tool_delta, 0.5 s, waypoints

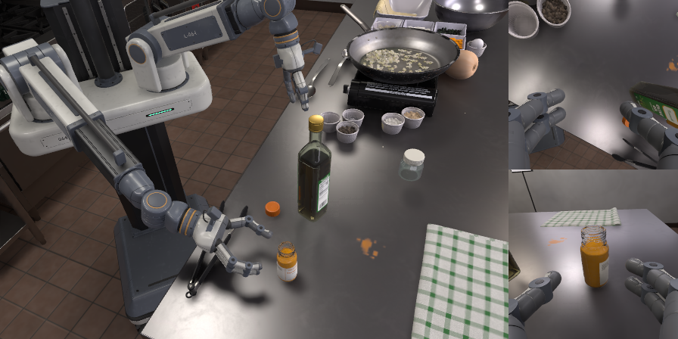R -40 697 496, 91 30 -28, -29 1 -96, 72, tips 0 -45 145, 12 44 146, -12 44 146. L 80 563 867, 20 96 -22, 19 -25 -95, 61, tips 0 39 145, 12 -39 147, -12 -39 147. Camera 1664, -5 68 73, 100 7 0

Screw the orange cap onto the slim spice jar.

R500500500500500500501t500500500i500501500m500500500 L439541534516490485501t500501500i500501500m500501500
